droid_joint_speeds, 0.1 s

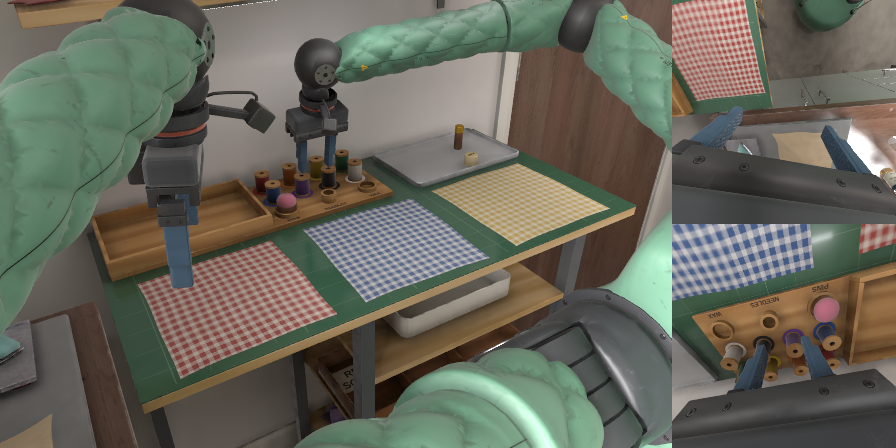R joints 111 17 -100 95 -81 81 -102, 775 114 98, 19 0 -98, 2 100 0, 47. L joints 36 121 -6 135 126 -95 105, 378 469 253, 3 8 -100, -94 34 0, 110. Torso joints 513. Base. Camera -142 564 574, 75 -40 -52, -49 -87 -4

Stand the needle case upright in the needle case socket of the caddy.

[0.04, 0.33, -0.06, 0.20, -0.10, 0.00, -0.14, 0.57, 0.01, 0.00, 0.00, -0.01, 0.00, -0.01, -0.01, 0.00, -0.006, 0.000, 0.000, 0.00]
